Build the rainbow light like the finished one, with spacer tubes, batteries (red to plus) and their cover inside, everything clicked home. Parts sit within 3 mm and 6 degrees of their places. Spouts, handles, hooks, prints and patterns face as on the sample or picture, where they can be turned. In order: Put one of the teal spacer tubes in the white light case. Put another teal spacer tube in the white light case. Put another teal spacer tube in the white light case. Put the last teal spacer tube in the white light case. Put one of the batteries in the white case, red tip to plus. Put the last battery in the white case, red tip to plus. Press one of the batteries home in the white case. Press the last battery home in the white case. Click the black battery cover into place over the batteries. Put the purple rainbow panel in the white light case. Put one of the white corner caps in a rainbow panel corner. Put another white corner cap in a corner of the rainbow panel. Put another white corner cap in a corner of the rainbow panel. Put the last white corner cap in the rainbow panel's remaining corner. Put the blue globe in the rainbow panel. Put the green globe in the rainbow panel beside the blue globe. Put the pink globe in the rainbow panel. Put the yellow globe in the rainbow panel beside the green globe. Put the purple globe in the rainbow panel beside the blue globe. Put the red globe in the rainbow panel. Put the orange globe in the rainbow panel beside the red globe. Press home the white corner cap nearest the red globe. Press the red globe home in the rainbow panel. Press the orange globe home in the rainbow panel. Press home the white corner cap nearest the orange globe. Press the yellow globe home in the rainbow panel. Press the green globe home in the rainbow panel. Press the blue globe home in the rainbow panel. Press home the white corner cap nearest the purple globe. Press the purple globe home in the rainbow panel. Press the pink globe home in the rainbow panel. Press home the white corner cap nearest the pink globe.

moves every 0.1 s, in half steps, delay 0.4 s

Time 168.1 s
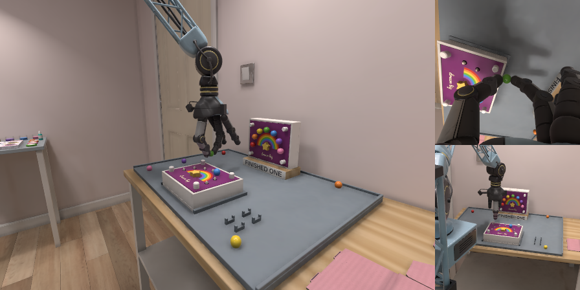C512 R495540416502600502563497578014t500478677i530611668m500516679r470617663e416387400

R501520476
R500518490
R501508496
R500504500
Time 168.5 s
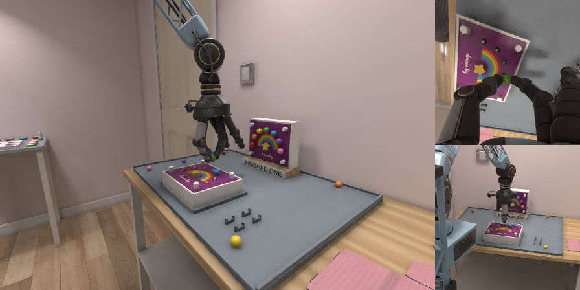C512 R496541402501600502563498578014t500478677i530611668m500516678r470617663e421385393

hold
R500500500
hold
hold
